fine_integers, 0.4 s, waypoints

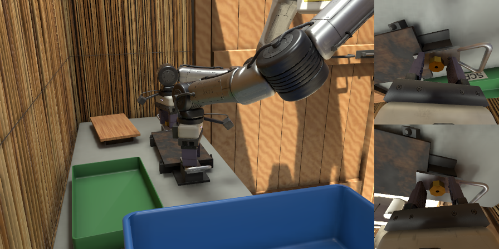R 447 -348 884, 0 0 -100, 38 -93 0, 50. L 448 -13 885, 0 0 -100, 39 92 0, 50. Base. Camera 657 845 1265, -21 -93 -31, -97 23 -2
44749,-34774,88443,-30821,-6038,51,4998,44827,-1278,88483,-6185,-30761,-43,5038,0,0,0

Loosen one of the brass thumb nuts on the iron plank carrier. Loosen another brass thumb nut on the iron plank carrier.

44769,-35013,88099,-30835,-6041,-9,565,44895,-1305,87997,-6214,-30849,37,1038,-1,-16,0
